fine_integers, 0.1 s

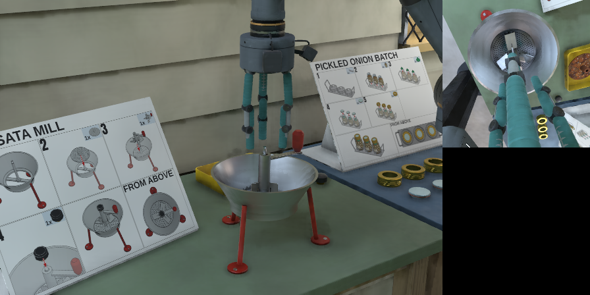R 396 406 225, -1 1 -100, 85 53 0, 56. Base. Camera -533 1088 616, 80 -50 -34, -53 -85 0
39609,40568,22490,-15144,-27441,-46,5579,0,0,0

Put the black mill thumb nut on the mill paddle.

40336,39283,26090,-14663,-27701,-44,5565,-3,6,0
